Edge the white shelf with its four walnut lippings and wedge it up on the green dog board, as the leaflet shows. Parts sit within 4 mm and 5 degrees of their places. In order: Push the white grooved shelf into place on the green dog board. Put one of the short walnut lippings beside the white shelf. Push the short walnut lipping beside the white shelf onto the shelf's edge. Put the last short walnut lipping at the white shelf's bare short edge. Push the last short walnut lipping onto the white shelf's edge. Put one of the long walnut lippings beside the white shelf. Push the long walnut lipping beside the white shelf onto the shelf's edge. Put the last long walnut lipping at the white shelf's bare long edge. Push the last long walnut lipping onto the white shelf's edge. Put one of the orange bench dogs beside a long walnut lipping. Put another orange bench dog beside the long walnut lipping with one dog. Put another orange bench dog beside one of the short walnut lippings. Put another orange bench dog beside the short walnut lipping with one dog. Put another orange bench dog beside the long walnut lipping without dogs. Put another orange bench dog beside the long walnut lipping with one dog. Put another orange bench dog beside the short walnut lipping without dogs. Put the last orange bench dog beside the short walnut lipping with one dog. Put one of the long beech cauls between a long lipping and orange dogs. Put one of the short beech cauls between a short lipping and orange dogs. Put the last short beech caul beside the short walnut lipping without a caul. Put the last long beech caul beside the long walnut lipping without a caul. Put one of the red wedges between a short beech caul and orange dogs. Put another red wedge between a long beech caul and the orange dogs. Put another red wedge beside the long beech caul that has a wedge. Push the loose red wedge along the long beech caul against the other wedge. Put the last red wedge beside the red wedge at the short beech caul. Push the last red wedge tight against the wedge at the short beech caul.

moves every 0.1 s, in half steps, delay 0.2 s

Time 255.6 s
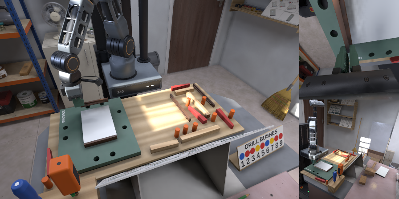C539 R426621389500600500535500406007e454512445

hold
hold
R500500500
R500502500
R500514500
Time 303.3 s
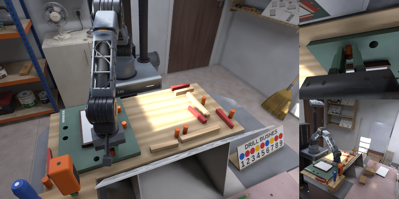C539 R470630336500600500406500465019e467535409

hold
hold
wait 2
R500482500
R500466500
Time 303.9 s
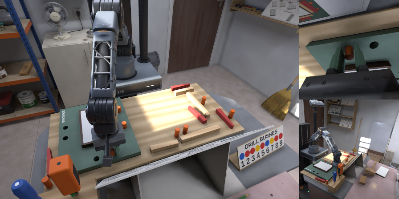C539 R470630336500600500406500465024e467535409

R500454500
R504454501
R519462507
R537476516
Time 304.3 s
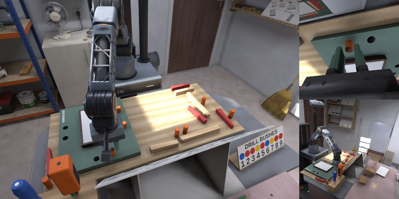C539 R470622336500600500406500465024e467531412

R563486527
R586492535500500500506
R603496543
R612498545
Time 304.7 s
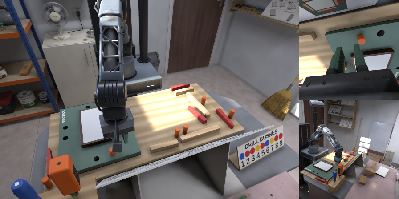C539 R482618341499600500406499465024e472528416

R614500546
R614500546
R612502547
R610504547
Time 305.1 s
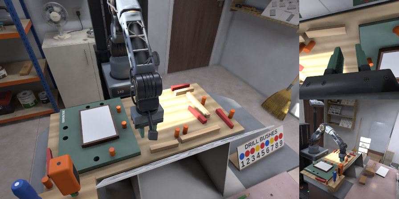C539 R506618351499600500406499465030e482525421

R599512540
R582522534
R552528522
R526526511
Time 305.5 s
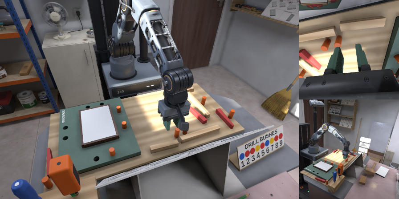C539 R527620359499600500406499465030e490527424

R508518502
hold
R500500500
hold
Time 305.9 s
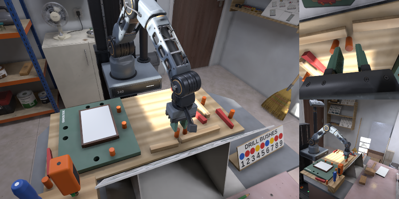C539 R530624361500600500406499465030e493528423

R500502500
R500516500
R500532502
R500534502
R500524500500500500483
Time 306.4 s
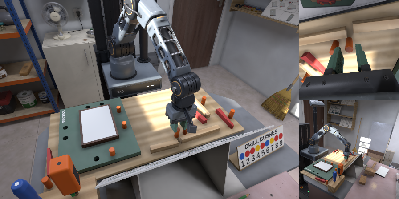C539 R530627361500600500406500465030e493530422

R500512500
R500506500
R500502500
hold
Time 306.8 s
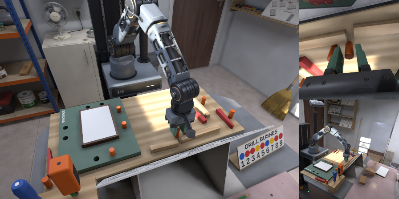C539 R530631361500600500406500465027e494531421

hold
hold
R500500500500500500494
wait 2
R498482500
R494462499
R481440493
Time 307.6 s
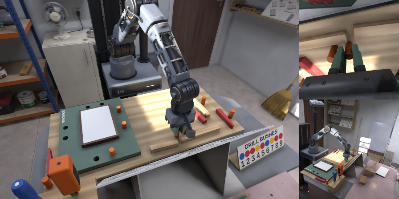C539 R530631361500600500406500465018e494531421

R463428484
R433434472
R407452462
R388474455
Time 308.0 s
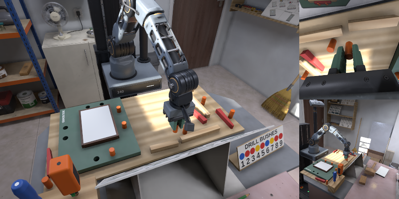C539 R525618359500600500406500465018e488525425

R382488451
R382498453
R384500454
R384500454
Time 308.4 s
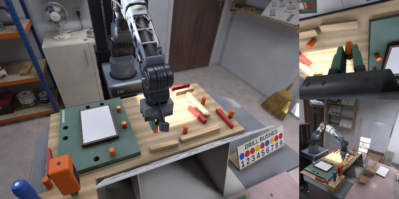C539 R502613349500600500406500465018e478524422

R382502451
R384506452
R388512455
R401522460
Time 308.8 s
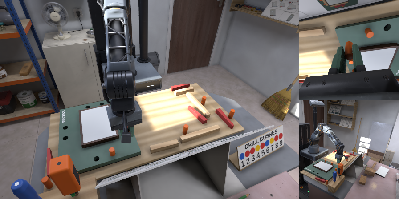C539 R477613340500600500406500465018e469528416

R421534469
R453538482
R480534491
R495520497
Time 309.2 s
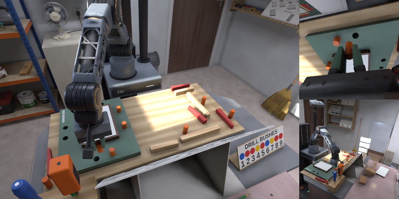C539 R458618333500600501406500465018e462534410

hold
hold
hold
hold
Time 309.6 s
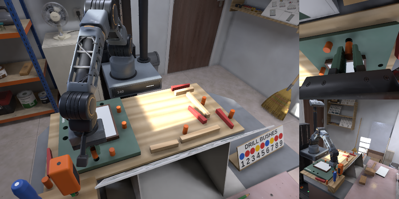C539 R456622332499600500406500465018e461535409

hold
R502510499
R502518499
R500520498
R500516500
R500518502
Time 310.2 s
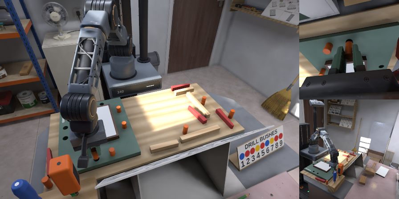C539 R457624332500600500406500465018e461536408

R500520502
R500520500
R500516500498500500515
R500510500500500500506
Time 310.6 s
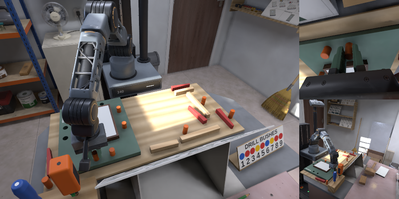C539 R457628332500600500406500465018e461537407

R500504500500500500500
hold
hold
hold
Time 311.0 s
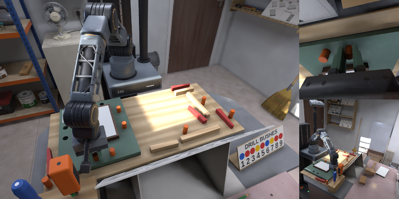C539 R457630332500600500406500465026e461538406

hold
hold
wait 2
R500482500
R502464500
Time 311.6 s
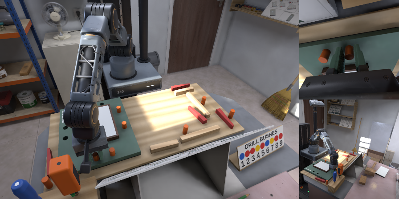C539 R457630332500600500406500465024e461538406

R507450504
R519450507
R549460519
R576470532500500500506
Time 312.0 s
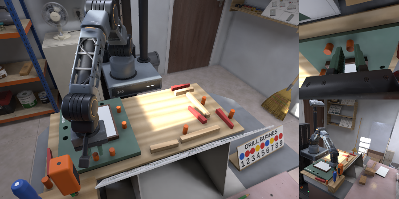C539 R458621332500600500406500465024e462534410

R601480542
R612488545
R616496546
R618498547
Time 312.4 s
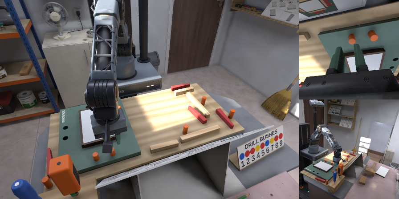C539 R478616340499600499406499465029e470528416

R616500548
R614500548
R616502548
R616500546
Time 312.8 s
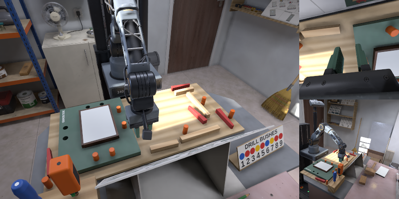C539 R502616350499600499406499465030e480525422

R618504547
R614508546
R603518543
R584526536
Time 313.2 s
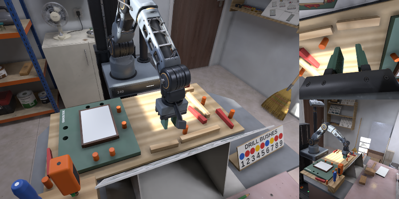C539 R524617359499600499406499465030e487525424

R554530522
R527528509
R510520502
hold
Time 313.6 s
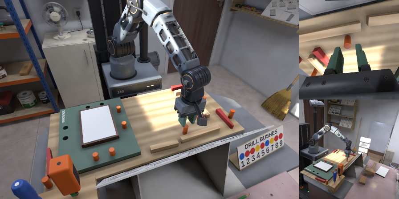C539 R539623365499600499406499465030e496529425

hold
hold
R498516500
R498530500502500500500
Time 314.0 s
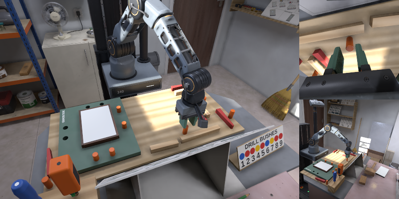C539 R540624365500600499406500465030e497529425

R498534501
R500524500500500500483
R500514500
R500506500
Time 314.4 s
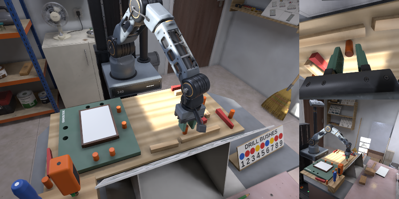C539 R539630365500600500406500465030e498532423

hold
hold
hold
hold
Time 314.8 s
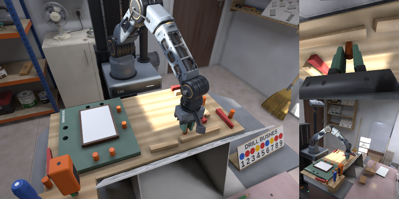C539 R539631365500600500406500465018e498532422

R500500500500500500494
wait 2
R498482500
R494462499
R478440498
R458428495
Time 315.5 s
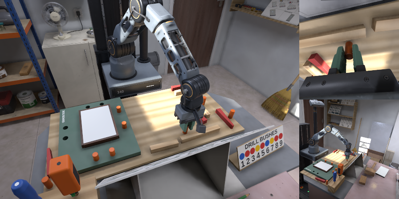C539 R539628365500600500406500465018e498532423

R426430491
R400444489
R383464489
R377478487
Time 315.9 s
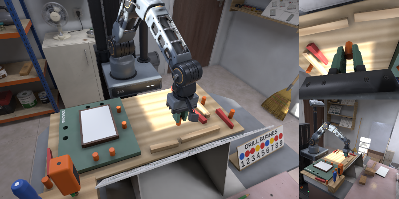C539 R525613363500600500406500465018e488522429

R375492487
R373498486
R375500488
R375500488
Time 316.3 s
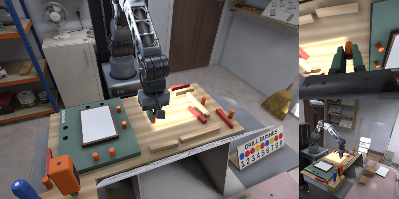C539 R499610361500600500406500465018e477518432

R373500486
R373502486
R373500486
R373502486
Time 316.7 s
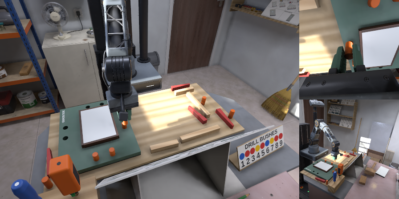C539 R473610358500600500406500465018e467517432

R374502484
R375506487
R375512487
R377520487
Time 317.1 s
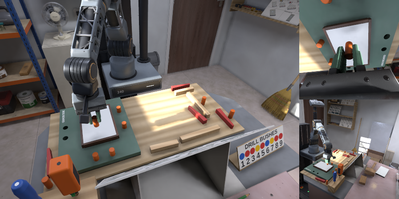C539 R447611356500600500406500465018e458518429

R394532487
R414540490
R448542495
R476536498
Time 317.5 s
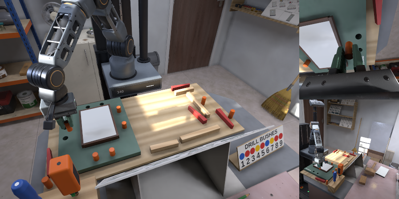C539 R425616354500600501406500465018e449523424

R494522499
hold
hold
hold
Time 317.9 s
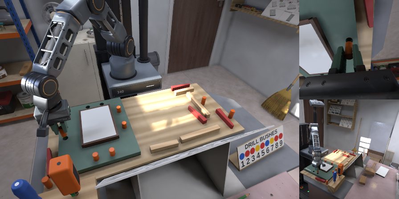C539 R421621354499600500406500465018e447526421

R500510498
R500520498
R500522500
R500516500
R500516500
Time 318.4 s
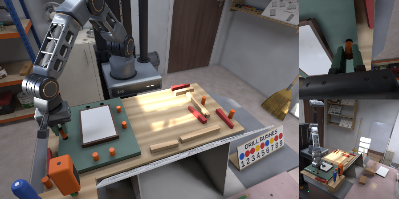C539 R421624353500600501406500465018e447527420

R500520500
R500520500
R500518500498500500514
R502510500498500500506
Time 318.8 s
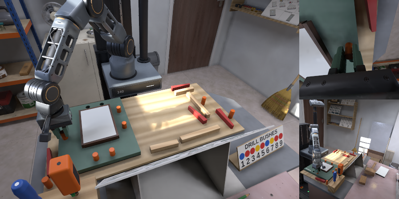C539 R421628353500600500406500465018e446528418

hold
hold
hold
hold
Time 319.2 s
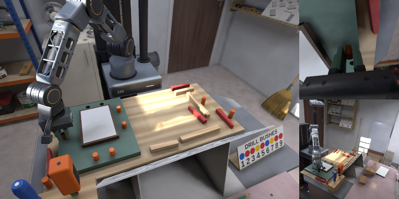C539 R422630354500600500406500465020e446529418

hold
hold
R498482500
R499464498
R501450480496500499500
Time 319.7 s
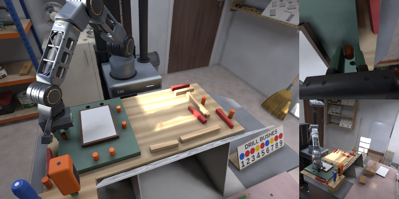C539 R422630354500600500406500465024e446529418

R503450457492500498506
R503460422487500495500
R507474394483500494500
R509490376479500493500
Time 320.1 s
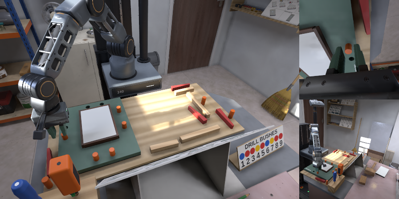C539 R422620348501600496406499465024e447527420

R510500374477500492500
R507508386479500493500
R505516402481500493500
R504524435487500495500
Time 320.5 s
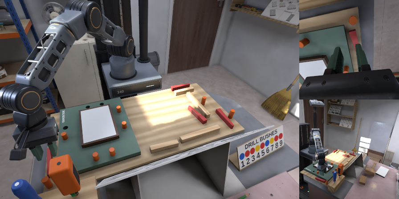C539 R423618320507598481406499465030e445541407

R501526463492500498500
R500516485
hold
R500502500498500500500
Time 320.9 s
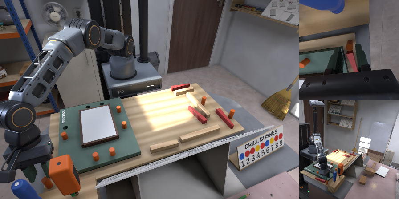C539 R424622311509596475406499465030e444550402

hold
R500500500
hold
hold
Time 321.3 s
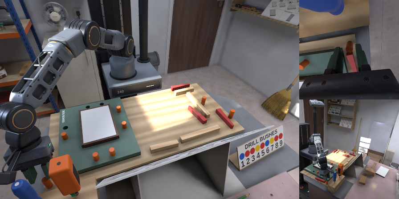C539 R424623311509596474406499465030e444550402

hold
R500500502
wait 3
R500518500
R502534500
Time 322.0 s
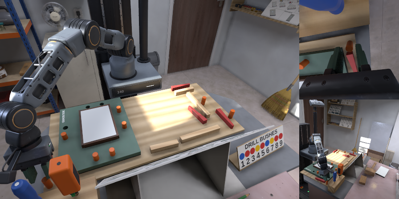C539 R424623311509596474406499465030e444550402

R502538500
R500528500500500500483
R500516500
hold
